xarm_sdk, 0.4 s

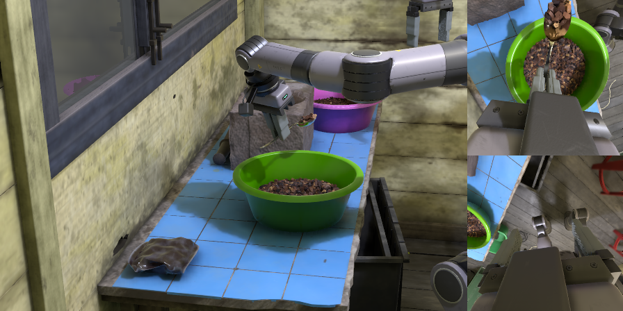R 396 77 332, 0 0 -100, 0 -100 0, 94. L 390 520 185, 10 -39 -92, -96 -27 1, 8. Camera -940 1460 747, 80 -49 -35, -53 -85 -3
right.set_servo_cartesian([396.1, 76.6, 331.7, -180.0, 0.0, 0.0])
right.set_gripper_position(850)
left.set_servo_cartesian([390.4, 519.8, 184.6, 179.5, -23.4, -74.4])
left.set_gripper_position(76)

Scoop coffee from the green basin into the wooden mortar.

right.set_servo_cartesian([396.2, 76.6, 331.6, -180.0, 0.0, 0.0])
left.set_servo_cartesian([455.1, 487.3, 195.2, 180.2, -23.4, -68.1])
left.set_gripper_position(0)
